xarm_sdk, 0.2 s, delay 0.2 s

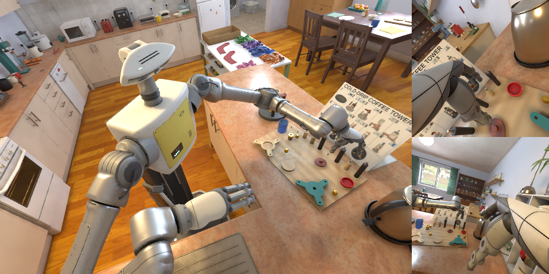R 410 -168 416, 18 61 -77, 74 43 52, 104, tips 9 -10 133, 25 112 135, 7 113 135, -11 113 131. L 759 361 170, -1 0 -100, -92 -39 1, 83, tips 11 -1 134, 25 -101 136, 7 -101 135, -11 -43 72. Base. Camera 529 -396 927, -40 58 -71, 88 45 -13
right.set_servo_cartesian([410.3, -167.9, 416.1, 146.0, -21.8, 134.5])
right.set_gripper_position(850)
right.move_thumb(8.8, -10.0, 133.1)
right.move_index(24.9, 112.3, 134.9)
right.move_middle(6.5, 112.7, 135.3)
right.move_ring(-11.4, 113.1, 131.3)
left.set_servo_cartesian([759.5, 361.4, 169.6, 179.6, 0.3, -66.9])
left.set_gripper_position(682)
left.move_thumb(10.5, -1.4, 134.1)
left.move_index(25.4, -100.6, 135.7)
left.move_middle(6.8, -100.9, 135.4)
left.move_ring(-10.9, -43.3, 71.7)
base.move(0.0, 0.0, 0.0)

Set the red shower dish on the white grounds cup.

right.set_servo_cartesian([410.5, -168.4, 416.4, 146.0, -21.9, 134.6])
right.move_thumb(8.8, -9.9, 133.1)
right.move_index(24.9, 112.2, 134.9)
right.move_ring(-11.4, 113.0, 131.4)
left.set_servo_cartesian([808.8, 313.7, 131.6, 180.2, -0.1, -70.8])
left.set_gripper_position(683)
left.move_thumb(10.5, -1.4, 134.0)
left.move_index(25.4, -100.2, 135.7)
left.move_middle(6.8, -101.3, 135.4)
left.move_ring(-10.9, -43.7, 71.5)
